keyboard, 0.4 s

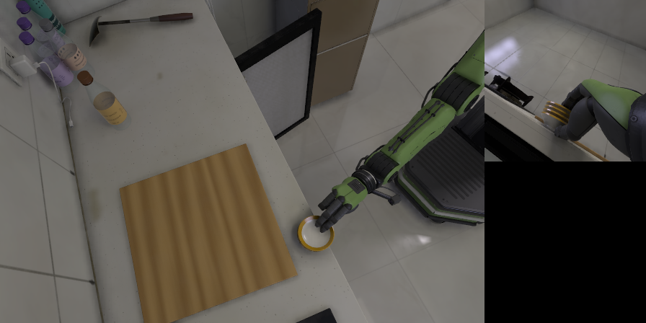R 104 820 200, -72 41 -57, -32 -91 -25, 23, tips 15 20 125, 24 58 125, 7 58 125, -10 41 61. Base. Camera 1254, -10 90 42, 99 11 0

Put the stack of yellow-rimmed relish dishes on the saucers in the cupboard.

> d2 r10 w1 x20 thumb 1 7 -1 index 0 -5 0 middle 0 -3 -1 ring 0 1 -3
